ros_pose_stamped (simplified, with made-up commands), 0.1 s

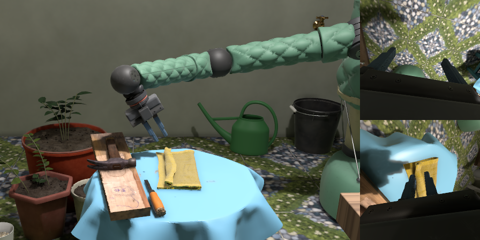R 364 -998 495, -1 51 -86, -12 85 51, 22. L 763 -13 651, 0 0 -100, 0 -100 0, 110. Camera 1724 -1057 1016, -94 8 -33, 8 100 3
right_pose: {position: {x: 0.3637, y: -0.9980, z: 0.4947}, orientation: {x: -0.059, y: 0.962, z: 0.266, w: 0.010}}
right_gripper: {position: 0.0218}
left_pose: {position: {x: 0.7626, y: -0.0131, z: 0.6506}, orientation: {x: -1.000, y: 0.000, z: 0.001, w: 0.001}}
left_gripper: {position: 0.1100}

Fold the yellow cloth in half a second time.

right_pose: {position: {x: 0.3728, y: -0.9902, z: 0.4988}, orientation: {x: -0.140, y: 0.960, z: 0.242, w: 0.007}}
right_gripper: {position: 0.0248}
left_pose: {position: {x: 0.7625, y: -0.0131, z: 0.6507}, orientation: {x: -1.000, y: 0.000, z: 0.001, w: 0.001}}
